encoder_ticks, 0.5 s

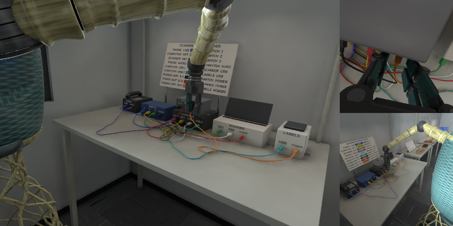R joints 110 30 47 87 -69 -60 41, 840 -186 903, 0 0 -100, 6 -100 0, 36. Torso joints 683. Base. Camera -68 -806 1188, 73 62 -27, 66 -75 4
3297,2390,2584,3039,1268,1370,2515,36,683,0,0,2048

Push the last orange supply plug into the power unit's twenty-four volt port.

3336,2411,2593,3079,1266,1346,2538,36,683,0,0,2048
